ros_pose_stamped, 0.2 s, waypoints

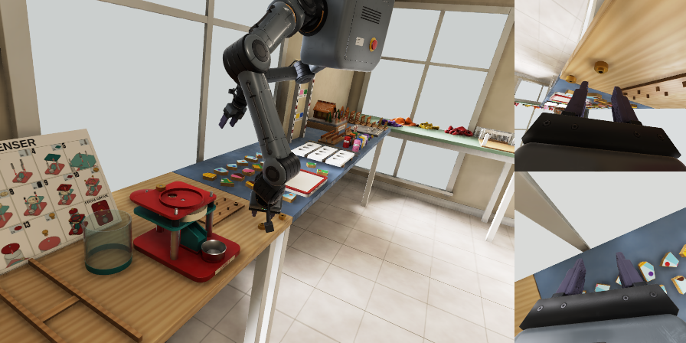R 486 95 198, 55 -3 -84, 1 -100 4, 57. L -75 392 59, 47 -50 -73, 73 68 1, 44. Base. Camera -686 1113 550, 63 -69 -35, -70 -70 12
right_pose: {position: {x: 0.4857, y: 0.0950, z: 0.1982}, orientation: {x: 0.958, y: 0.012, z: 0.285, w: 0.018}}
right_gripper: {position: 0.0570}
left_pose: {position: {x: -0.0747, y: 0.3923, z: 0.0587}, orientation: {x: 0.375, y: 0.851, z: -0.143, w: 0.339}}
left_gripper: {position: 0.0441}
base: {forward: 0.0000, left: 0.0000, turn_left: 0.000}

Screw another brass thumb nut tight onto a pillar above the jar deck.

right_pose: {position: {x: 0.4858, y: 0.0950, z: 0.1983}, orientation: {x: 0.959, y: 0.011, z: 0.284, w: 0.018}}
left_pose: {position: {x: -0.0757, y: 0.3905, z: 0.0558}, orientation: {x: 0.357, y: 0.854, z: -0.145, w: 0.350}}
base: {forward: -0.0001, left: 0.0000, turn_left: 0.000}
